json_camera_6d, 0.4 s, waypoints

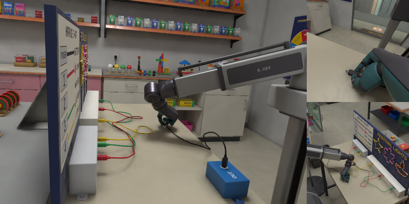R 57 102 1121, -21 75 63, 95 1 30, 0, tips 17 35 120, 16 59 122, 6 33 79, -8 29 72, -17 31 63. Base. Camera 363, 7 -97 -23
{"arm": {"position": [0.057, 0.102, 1.121], "rotation": [-0.216, -0.666, 0.714, 0.954, 0.012, 0.300], "gripper": 0.000, "thumb": [0.017, 0.035, 0.120], "index": [0.016, 0.059, 0.122], "middle": [0.006, 0.033, 0.079], "ring": [-0.008, 0.029, 0.072], "little": [-0.017, 0.031, 0.063]}, "base": [0.000, 0.000, 0.000]}

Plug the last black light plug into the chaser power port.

{"arm": {"position": [0.060, 0.077, 1.112], "rotation": [-0.217, -0.666, 0.714, 0.954, 0.010, 0.299], "gripper": 0.000, "thumb": [0.017, 0.040, 0.119], "index": [0.017, 0.054, 0.121], "middle": [0.007, 0.032, 0.074], "ring": [-0.008, 0.028, 0.066], "little": [-0.016, 0.031, 0.059]}, "base": [0.000, 0.000, 0.000]}
